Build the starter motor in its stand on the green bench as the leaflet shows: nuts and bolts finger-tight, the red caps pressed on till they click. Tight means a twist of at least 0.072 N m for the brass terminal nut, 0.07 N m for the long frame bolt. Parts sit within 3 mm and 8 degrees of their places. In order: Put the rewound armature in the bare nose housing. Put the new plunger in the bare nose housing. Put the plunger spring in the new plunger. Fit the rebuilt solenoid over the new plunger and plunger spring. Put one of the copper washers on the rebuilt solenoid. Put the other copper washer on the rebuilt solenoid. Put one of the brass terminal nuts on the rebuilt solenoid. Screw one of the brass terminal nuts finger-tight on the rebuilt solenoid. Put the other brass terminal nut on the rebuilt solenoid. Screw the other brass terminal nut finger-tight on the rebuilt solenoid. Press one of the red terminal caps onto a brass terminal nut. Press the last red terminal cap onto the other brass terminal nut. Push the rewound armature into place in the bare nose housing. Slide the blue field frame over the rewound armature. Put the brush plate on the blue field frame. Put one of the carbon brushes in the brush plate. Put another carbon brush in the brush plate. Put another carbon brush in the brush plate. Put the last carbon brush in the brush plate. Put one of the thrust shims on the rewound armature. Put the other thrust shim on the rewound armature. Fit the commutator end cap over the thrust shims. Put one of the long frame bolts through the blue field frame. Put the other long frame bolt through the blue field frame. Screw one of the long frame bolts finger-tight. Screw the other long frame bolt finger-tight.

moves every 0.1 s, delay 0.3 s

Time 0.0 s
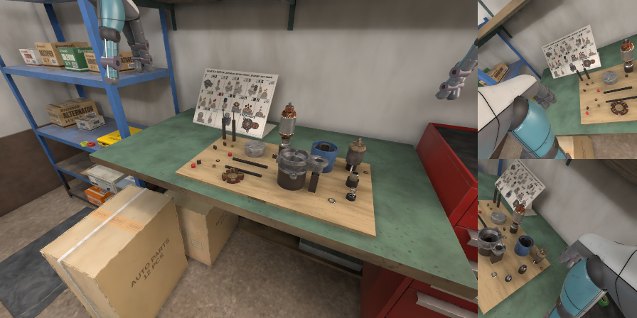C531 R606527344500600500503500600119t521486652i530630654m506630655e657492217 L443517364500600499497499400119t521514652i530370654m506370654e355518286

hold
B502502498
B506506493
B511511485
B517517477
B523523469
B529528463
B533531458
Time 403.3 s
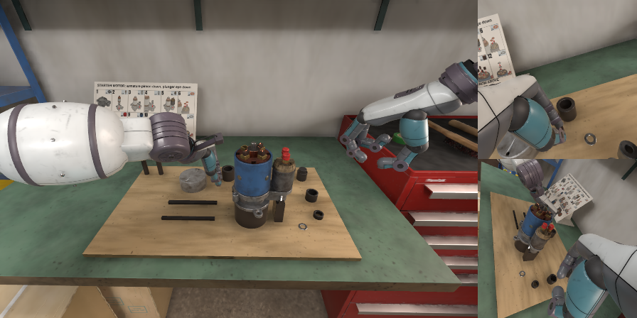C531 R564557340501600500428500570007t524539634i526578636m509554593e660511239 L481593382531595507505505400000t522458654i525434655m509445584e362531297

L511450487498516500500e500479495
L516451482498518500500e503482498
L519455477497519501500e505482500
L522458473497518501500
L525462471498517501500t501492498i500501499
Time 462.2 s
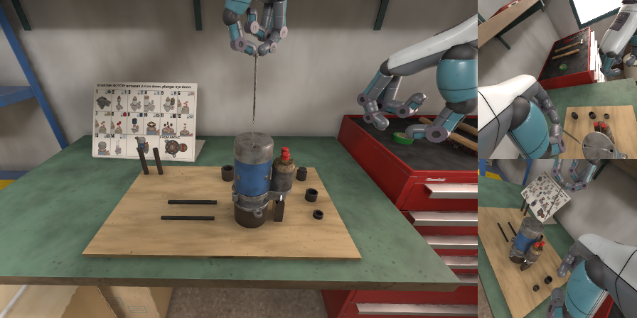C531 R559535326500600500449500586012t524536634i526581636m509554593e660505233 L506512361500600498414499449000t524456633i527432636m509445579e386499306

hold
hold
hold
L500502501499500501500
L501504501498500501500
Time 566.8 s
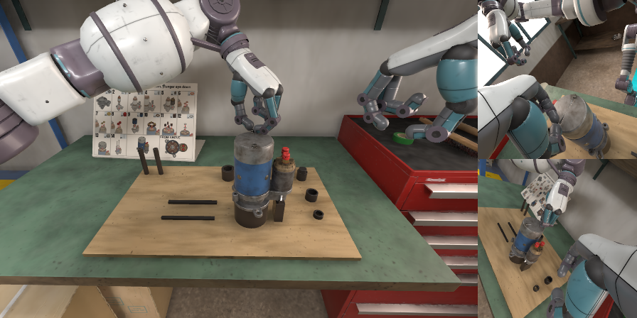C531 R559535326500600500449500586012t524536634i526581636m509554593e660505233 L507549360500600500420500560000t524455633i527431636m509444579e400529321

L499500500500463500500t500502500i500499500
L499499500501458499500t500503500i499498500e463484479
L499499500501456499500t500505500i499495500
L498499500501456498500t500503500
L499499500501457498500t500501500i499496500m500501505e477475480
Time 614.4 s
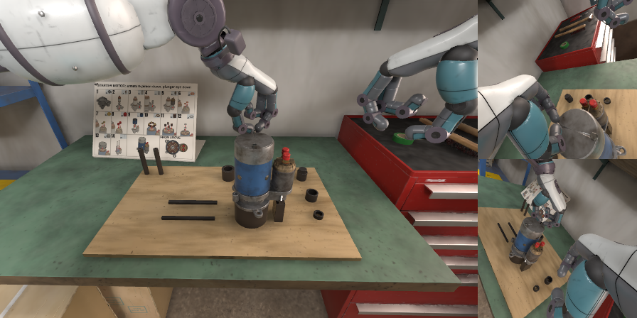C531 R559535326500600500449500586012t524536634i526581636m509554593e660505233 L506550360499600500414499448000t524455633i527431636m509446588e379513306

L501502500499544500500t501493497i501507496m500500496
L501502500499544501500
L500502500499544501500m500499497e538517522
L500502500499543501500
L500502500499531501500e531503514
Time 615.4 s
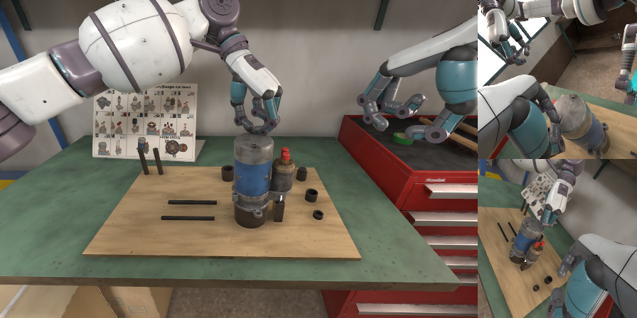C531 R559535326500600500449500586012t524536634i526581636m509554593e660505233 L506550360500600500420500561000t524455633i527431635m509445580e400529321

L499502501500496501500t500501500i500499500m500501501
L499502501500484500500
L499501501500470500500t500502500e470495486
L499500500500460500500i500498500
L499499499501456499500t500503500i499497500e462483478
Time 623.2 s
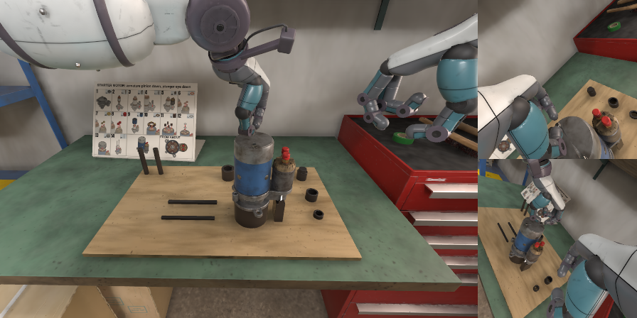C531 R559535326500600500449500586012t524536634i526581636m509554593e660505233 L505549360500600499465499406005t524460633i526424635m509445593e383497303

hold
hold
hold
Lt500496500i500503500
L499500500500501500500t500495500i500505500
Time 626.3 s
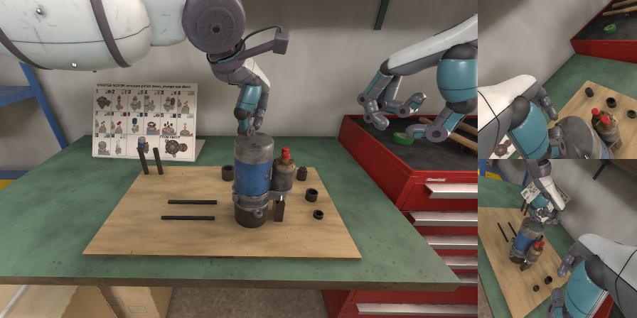C531 R559535326500600500449500586012t524536634i526581636m509554593e660505233 L505550360500600499465499407004t524460634i526424636m509446591e383496302

hold
L501500500500510500500
L500500500500520500500
L499501501500525500500
L500501501500524500500e490517501
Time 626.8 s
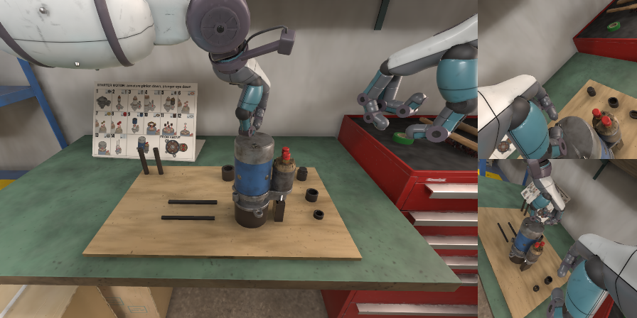C531 R559535326500600500449500586012t524536634i526581636m509554593e660505233 L505550360500600500464500407004t524460634i526424636m509446592e383497302

L500501500500516500500
L501500500
hold
hold
Lt500498500i500502500
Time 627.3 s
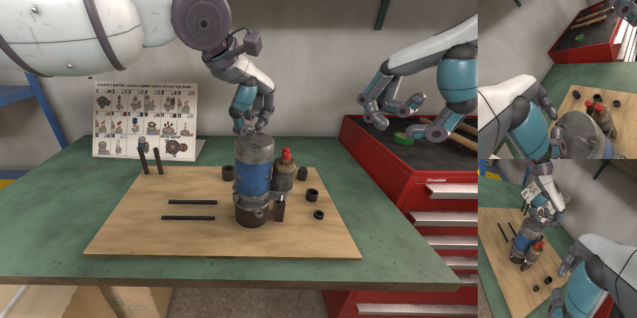C531 R559535326500600500449500586012t524536634i526581636m509554593e660505233 L505550360499600500434499425004t524460634i526424636m509446592e379503302

L499500500500501500500t500495500i501505500
L500500500500502500500i501505500
L500500500500504500500t500496500i501505500
L501500500499513500500t500496500i501505500
L501500500499524500500i500505500e497518505
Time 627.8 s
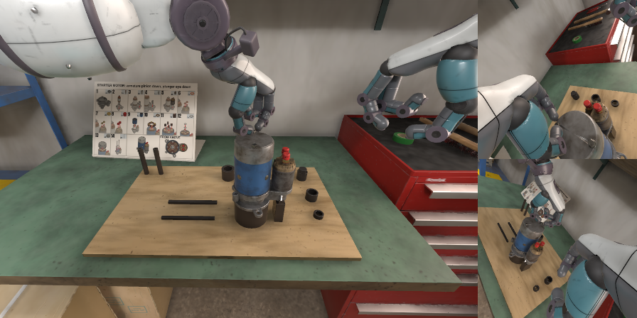C531 R559535326500600500449500586012t524536634i526581636m509554593e660505233 L505550360499600500433500426000t524456634i527428636m509446592e379504303

L500501501500531500500t500499498i500503498
L500502501500534500500t501492494i501508494m500500497e502525510
L501502501499535500500t502486491i503513491m500501496
L501501500499533500500t502485492i503515491
L501501500499521499500t501484492i503516491m500500496e510514510
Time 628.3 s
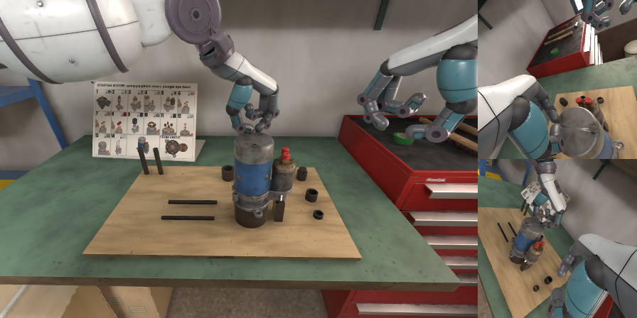C531 R559535326500600500449500586012t524536634i526581636m509554593e660505233 L506550360499600500409499458000t524455633i527430636m509446592e378512306

L501501499499509500500m500500496
Lm500500496
Lt501484491m500500496
Lt502488494i499512493m500500498
L500501501500499500500t502496498i499503498m500500501
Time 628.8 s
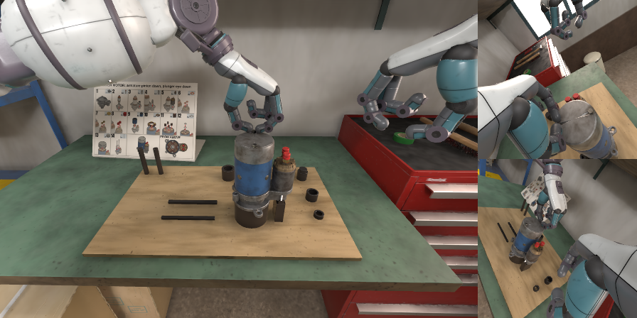C531 R559535326500600500449500586012t524536634i526581636m509554593e660505233 L506549360500600500401499489000t524455634i531431636m509447585e382518310

L500501501500496500500t502501500i500499500m500500503
L500501502500485500500i501498500m500500502
L499501501500474500500t502502500
L499500500501468500500i500498500e490475486
L499500499501466500500t500504500i500497500
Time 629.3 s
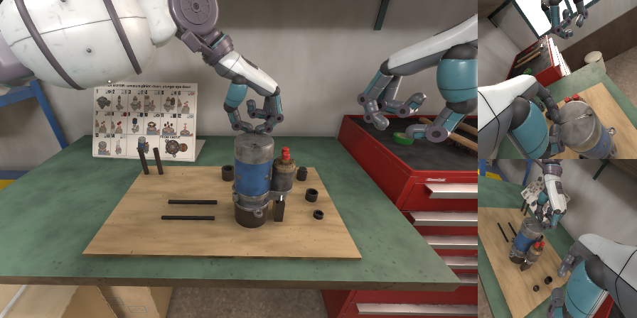C531 R559535326500600500449500586012t524536634i526581636m509554593e660505233 L506550360499600499402499481000t524455633i531431636m509447585e381517309

L499499499501466500500t500504500i499493500m500500502e497469487
L499500499501468499500t499502500i498495500m500500505
L499499500501479499500i497497500m500499506
L500500500501491500500i497500500
Lm500499503
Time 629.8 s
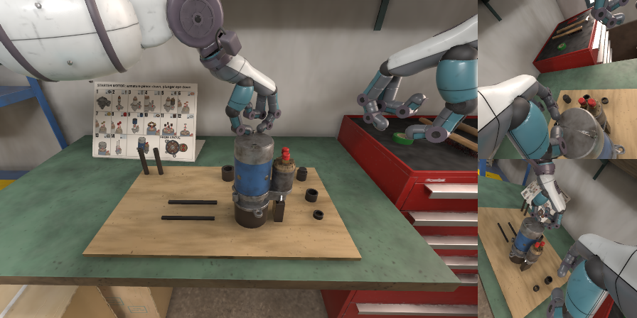C531 R559535326500600500449500586012t524536634i526581636m509554593e660505233 L505550360500600499428499431004t525460633i530424636m509447588e378504303

hold
Lt500498500i500502500
Lt500495500i500505500
L500500499500501500500i500505500
L500500500t500496500i500506500
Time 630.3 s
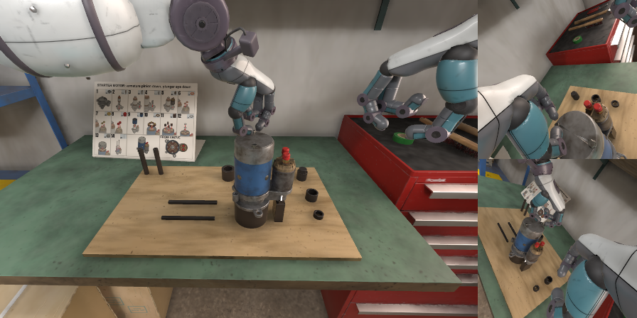C531 R559535326500600500449500586012t524536634i526581636m509554593e660505233 L505550360500600500434500425003t524459633i527424636m509446593e379503302

L500500500500504500500t500497500i501506500
L501500500500514500500t500496500i500503500
L501501500499524500500t501498498i501503497
L501501500499531500500t502492495i502509494m500500497e499523508
L501501501499534500500t502487492i503514491m500501496
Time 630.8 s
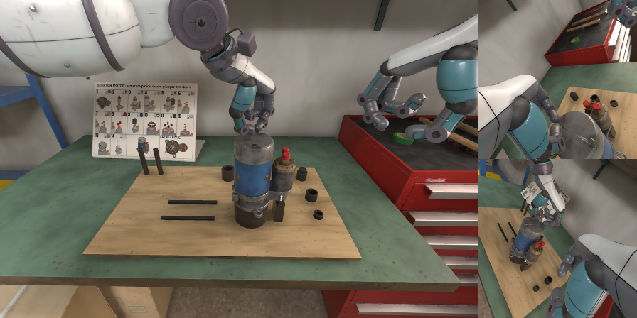C531 R559535326500600500449500586012t524536634i526581636m509554593e660505233 L505550360499600500428500431000t524454634i527430637m509446593e378505303

L501500500500535500500t502485491i503515491
L501500500500532500500t501484491i503516491m500500496e512521514
L501501500499521500500m500500496
L501501499499509500500m500500496
Lm500500496
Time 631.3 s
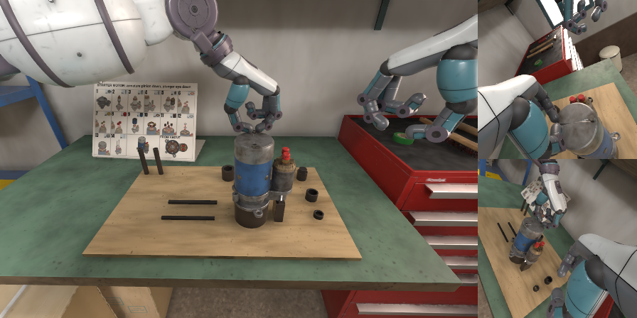C531 R559535326500600500449500586012t524536634i526581636m509554593e660505233 L506549360500600500402500481000t526455634i527430636m509446588e380516308

hold
Lt500488494i501513493m500500498
L501501499500499501500t500496498i500504498m500500501
L501501499500496501500t500501500i501500500m500500502
L500501500500486500500i501499500
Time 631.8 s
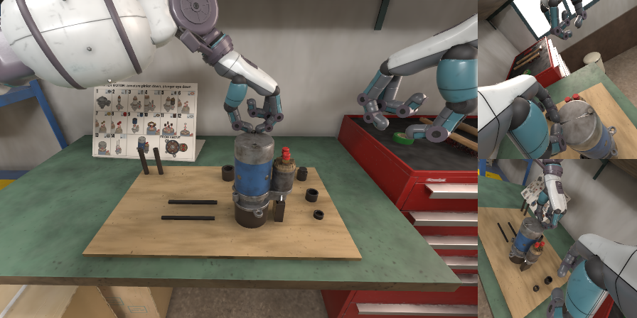C531 R559535326500600500449500586012t524536634i526581636m509554593e660505233 L506549360500600500401500489000t525455634i528430636m509446583e382518309

L499501500500475500500t501501500i500498500
L499500499500469500500t501501500e488476485
L499499499501467500500t501504500i500496500
L499499499501466500500t499504500i499494500m500500503e497470487
L499500500501468499500t499502500m500500505
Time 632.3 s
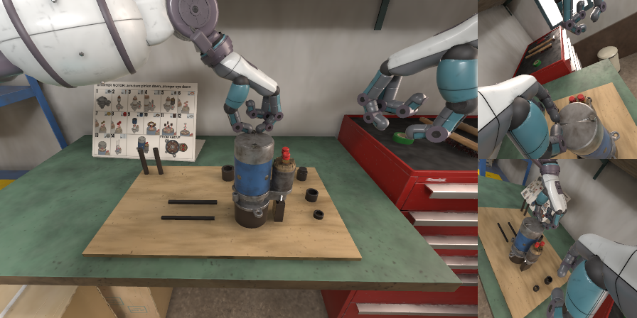C531 R559535326500600500449500586012t524536634i526581636m509554593e660505233 L506550360499600499408499461000t526456634i528429636m509446585e379512306

L500500501501479499500m500500506
Li499500499m500500505
L499500500t499500499
L499500500
hold
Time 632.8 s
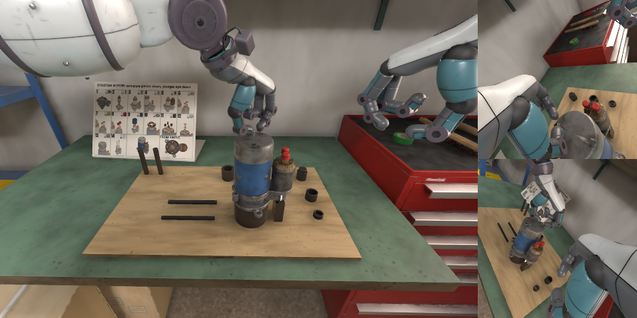C531 R559535326500600500449500586012t524536634i526581636m509554593e660505233 L506550360500600499432500427004t525459634i527424636m509446591e378503302

hold
Lt500497500i500503500
Lt500496500i500505500
Lt500496500
L500500500500501500500t500497500i501505500
Lt500497500i501505500
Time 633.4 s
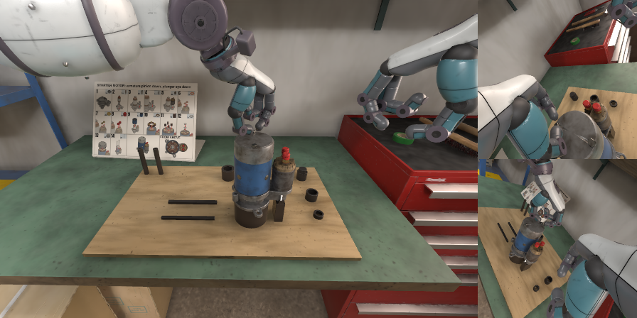C531 R559535326500600500449500586012t524536634i526581636m509554593e660505233 L505550360500600500432500427000t524457633i527427635m509446592e378503302

L500500500500504500500t500497500i501505500
L500500500500515500500t500501500i500501500e498508502
L500501500500527500500t501494496i501507495m500500499
L501501500500534500500t502486492i503514490m500500496
L501501500499537500500t503480489i504520487
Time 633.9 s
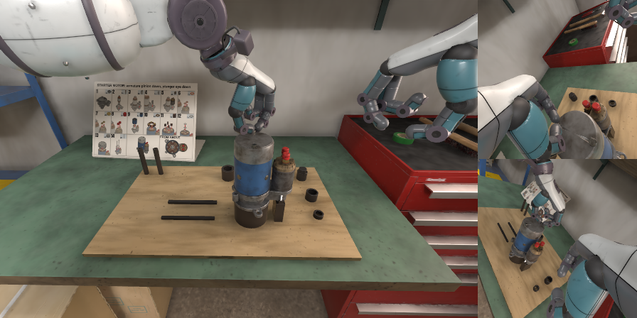C531 R559535326500600500449500586012t524536634i526581636m509554593e660505233 L505550360500600500425500433000t524455634i527430637m509446592e378504302

L501501500499538500500m500500496e511528516
L501501500499536500500t502479488m500500496
L501502501500523500500i503521486m500500496
L501502501m500500496
hold
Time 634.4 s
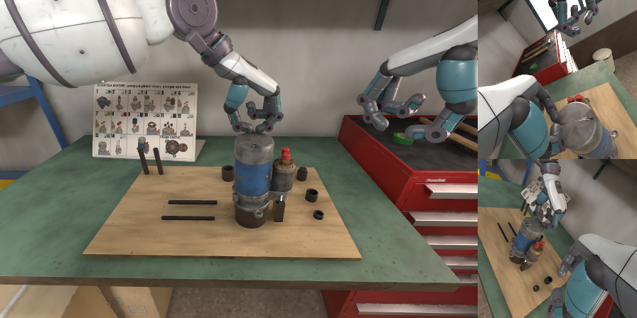C531 R559535326500600500449500586012t524536634i526581636m509554593e660505233 L506549360500600500401500490000t526455634i528430637m509446587e381517309

Lm500500496
Lt501484491i503516490m500500498
Lt500494497i501506497m500500501
L500502501499496500500t500501500i501500500
L500502501499485500500i500499500e493489493
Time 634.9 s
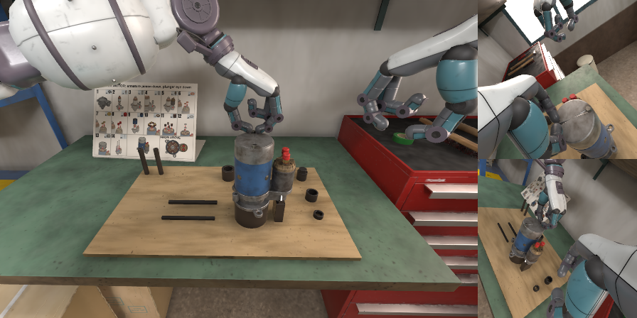C531 R559535326500600500449500586012t524536634i526581636m509554593e660505233 L506550360500600500400500498000t526455634i527430636m509446581e383519311

L500501500500474500500t500501500i500498500
L499499499501467500500t500501500
L498500499500464500500t500503500i500496500e490472484
L499499500500464500500t500504500i499493500m500500503
L499499501501466500500t499503500i499495500m500500506e500470488
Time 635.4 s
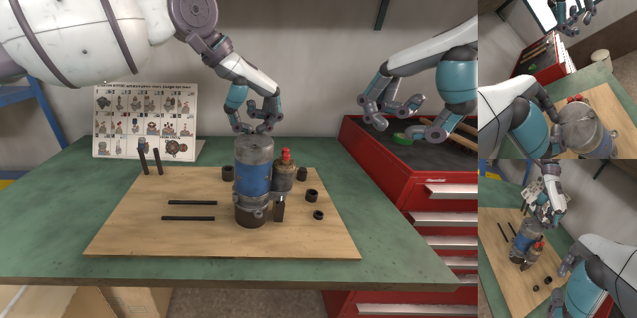C531 R559535326500600500449500586012t524536634i526581636m509554593e660505233 L506550360500600499405499468000t526456633i528429636m509446583e379514306

L500499501502478499500t499501500i499497500m500500507
Lm500500506
L499500500500498500500i500501500
hold
hold
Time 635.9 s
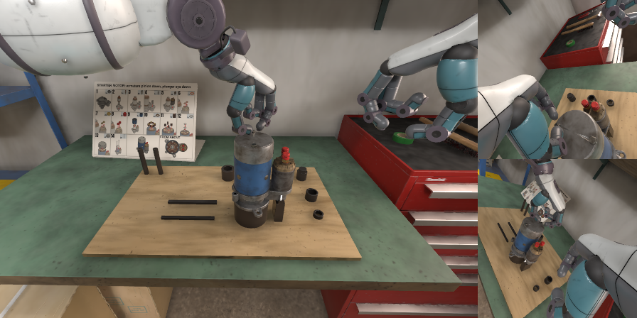C531 R559535326500600500449500586012t524536634i526581636m509554593e660505233 L505550360500600500429500430005t525460633i526423636m509446591e378503302

L501494500t500501500i500499500
L500488499t499505500i499495500m500499501
L499482499t500508500i499492499
L496479498499500500500t500511500i499490499e499490495
L488477494t500511500i499489500e492491490
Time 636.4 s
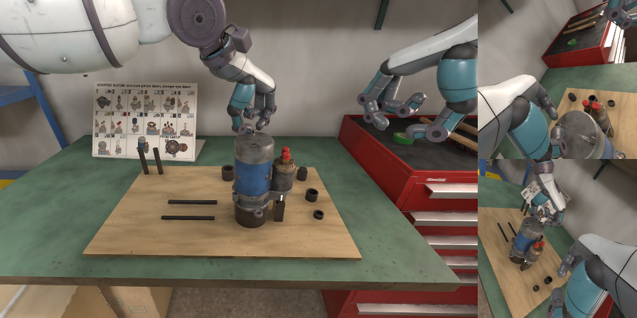C531 R559535326500600500449500586012t524536634i526581636m509554593e660505233 L505547360500600499429500430006t525461633i526422636m509446592e378501301

L479477488t499511504i498489504e484494485
L471479483t496511510i497490509e475503482
L467480481t497507508i498495507e473513484
L469484484i499496505
L475488488t499501502
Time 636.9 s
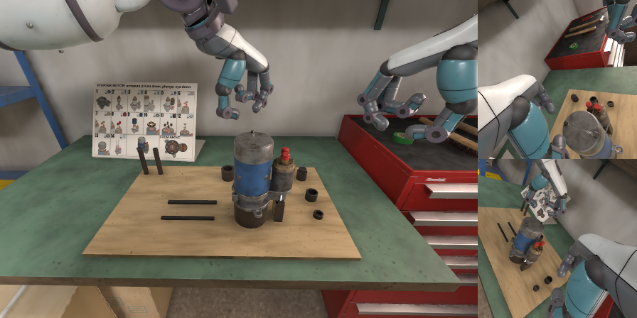C531 R559535326500600500449500586012t524536634i526581636m509554593e660505233 L498537355500600499429500430032t523478638i524405640m509445593e372499296

L487493493
L496498496t501501501
hold
hold
hold
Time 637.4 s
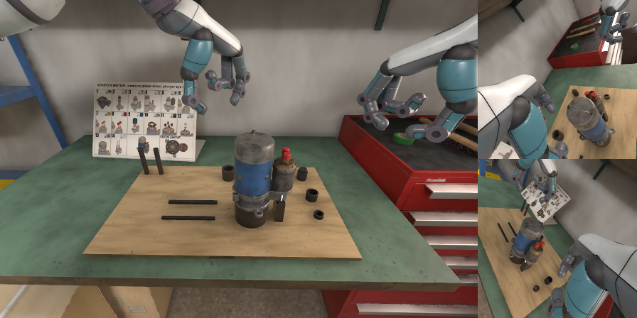C531 R559535326500600500449500586012t524536634i526581636m509554593e660505233 L488531350500600499429500430038t521482644i522401645m509445593e364503290

hold
L499500501
L499500501
hold
hold
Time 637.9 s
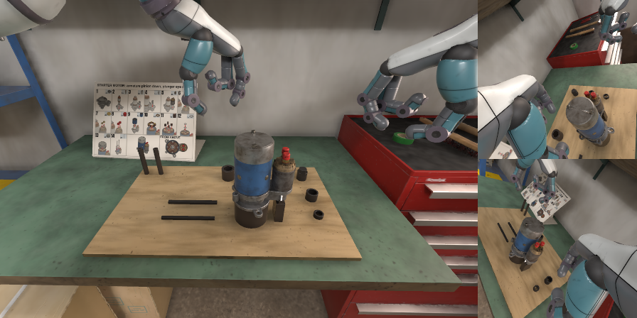C531 R559535326500600500449500586012t524536634i526581636m509554593e660505233 L488531350500600499429499430039t522483644i522401645m509445593e365503290

hold
hold
hold
hold
hold
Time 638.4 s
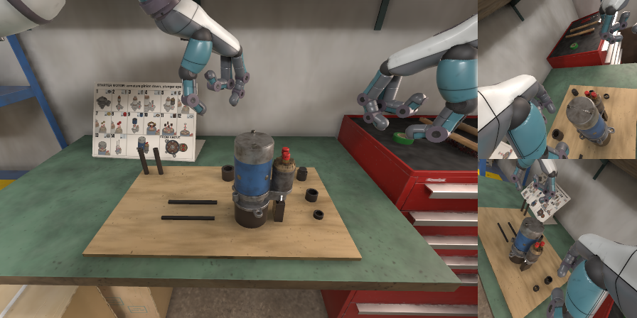C531 R559535326500600500449500586012t524536634i526581636m509554593e660505233 L487531350500600499429499430039t522483644i522401645m509445593e364503290

hold
hold
hold
hold
hold
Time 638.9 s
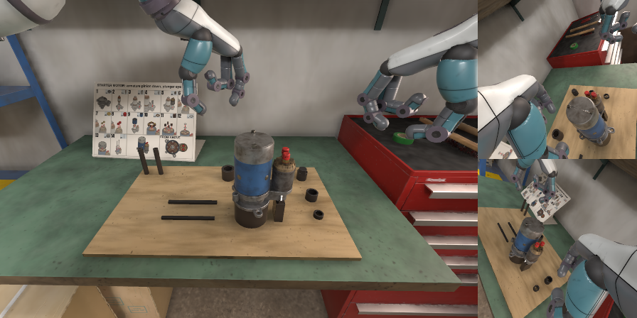C531 R559535326500600500449500586012t524536634i526581636m509554593e660505233 L487531350500600499429499430039t522483644i522401645m509445593e364503290

done
